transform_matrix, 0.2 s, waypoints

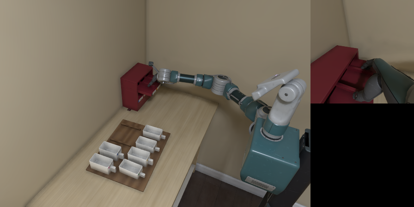R 758 -405 196, 60 0 -80, 0 -100 1, 71, tips 15 5 125, 23 91 126, 6 91 125, -10 43 56, -22 42 51. Base. Camera 188 736 1050, 33 -70 -63, -89 -45 2
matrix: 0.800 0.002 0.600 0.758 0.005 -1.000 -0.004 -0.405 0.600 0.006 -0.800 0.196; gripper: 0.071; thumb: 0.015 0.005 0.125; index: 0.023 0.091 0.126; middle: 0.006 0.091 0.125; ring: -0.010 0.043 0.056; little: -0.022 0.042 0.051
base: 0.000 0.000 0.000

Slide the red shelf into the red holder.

matrix: 0.800 0.001 0.601 0.785 0.005 -1.000 -0.004 -0.405 0.600 0.006 -0.800 0.197; gripper: 0.056; thumb: 0.017 0.034 0.122; index: 0.022 0.073 0.125; middle: 0.006 0.081 0.124
